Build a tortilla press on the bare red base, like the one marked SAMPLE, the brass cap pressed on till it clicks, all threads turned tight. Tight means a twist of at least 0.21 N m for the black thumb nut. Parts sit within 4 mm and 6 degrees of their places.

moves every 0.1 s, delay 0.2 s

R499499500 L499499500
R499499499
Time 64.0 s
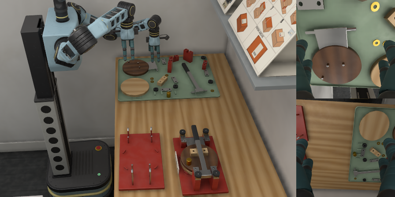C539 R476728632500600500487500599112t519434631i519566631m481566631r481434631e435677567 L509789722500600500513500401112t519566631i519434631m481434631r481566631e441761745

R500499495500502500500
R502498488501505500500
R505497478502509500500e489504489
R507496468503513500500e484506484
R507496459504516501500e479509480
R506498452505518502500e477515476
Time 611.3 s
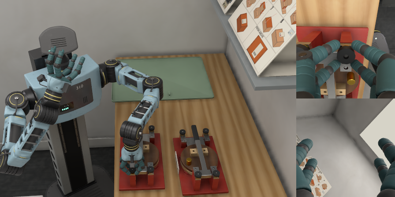C539 R432663515536425555458434437099t519442631i519558631m481558631r481442631e367765484 L485789495500600500404500472015t518515631i519485631m481484631r481516631e506739569

L499499501500452499500t500498499i500503499m500503499r500497499
L500499501500476500500t500493497i500510496m500510496r500491496
Lt500491496i500514494m500514494r500487494
Lm500512495
Lt500497499i500505498m500505498r500493497
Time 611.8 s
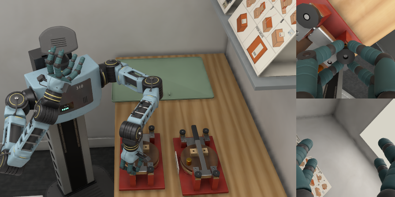C539 R432663515536425555458434437099t519442631i519558631m481558631r481442631e367765484 L485789495500600500440500420000t518508629i519493630m481492629r481509630e506738568

L500499502499504500500r500494498
L500499501499524500500t500499500i500502499m500502499r500496499
L500499501500548500500i500502499r500497499
L500499501500564500500i500503499e499501499
L500499501500570500500
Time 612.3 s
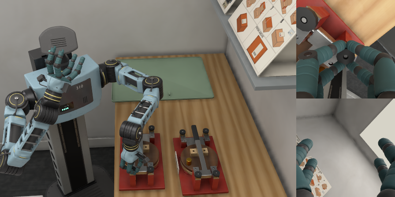C539 R432663515536425555458434437099t519442631i519558631m481558631r481442631e367765484 L485789495500600500422500438000t519508630i519492630m481492629r481509630e506739569

L500499502500572500500i500504498m500503499r500496498
L500499502500573500500t500498499r500495498
L500499501500573500500t500498500i500504499r500496499e499501499
L500499502500573500500t500499500
L500499502500572500500i500503499m500502500
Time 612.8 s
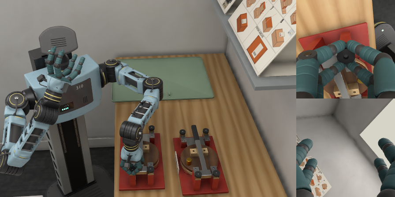C539 R432663515536424555458434437099t519442631i519558631m481558631r481442631e367765484 L485789495500600500409500540000t519508630i519492630m481493629r481509630e506740568

L500500502500572500500i500502499m500501500r500497499e499500499
L500500501500572500500t499500500i500501499m500500501r500499499
L500499501500573500500t500501500m500499500r500499500
L500499501500573500500i500500501r500499500
L500500502500573500500m500498500r500500501e499502498
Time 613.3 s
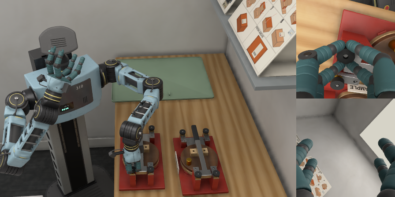C539 R432663515536425555458434437099t519442631i519558631m481558631r481442631e367765484 L485789495500600500495500600001t519508630i519491630m481492630r481509630e506740568

L500500502500572500500t499501501
L500500501500572500500i500500499m500498501
L500500501500572500500e498500498
L500500501500573500500r500501500
L500500501500573500500t500501500
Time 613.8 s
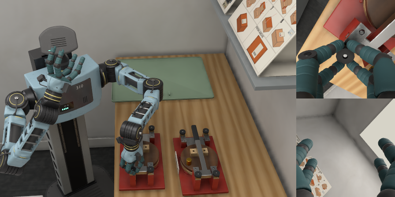C539 R432663515536425555458434437099t519442631i519558631m481558631r481442631e367765484 L485789495500600500587500549003t518509631i519490631m481491630r481509631e506741568

L499500501500573500500i500501500
L499500501500572500500e498500498
L500500502500572500500
L500500502500572500500
L500500502500573500500
